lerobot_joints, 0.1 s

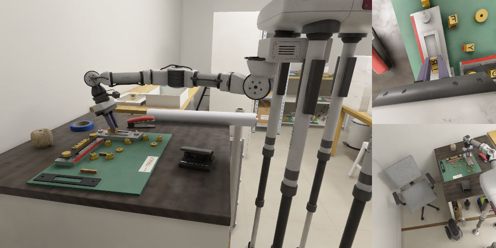R joints 22 92 -92 47 -78 107 -151, 854 24 60, -33 2 -94, 4 100 0, 17. Torso joints 616. Base. Camera 436 917 404, 10 -94 -33, -99 -11 1
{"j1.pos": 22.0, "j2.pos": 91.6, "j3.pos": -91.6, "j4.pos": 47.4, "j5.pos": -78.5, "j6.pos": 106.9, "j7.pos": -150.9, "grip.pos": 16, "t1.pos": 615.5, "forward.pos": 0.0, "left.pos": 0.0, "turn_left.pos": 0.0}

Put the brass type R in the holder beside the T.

{"j1.pos": 21.4, "j2.pos": 91.4, "j3.pos": -91.7, "j4.pos": 46.2, "j5.pos": -78.7, "j6.pos": 106.8, "j7.pos": -151.6, "grip.pos": 0, "t1.pos": 615.5, "forward.pos": -0.2, "left.pos": -0.1, "turn_left.pos": 0.0}
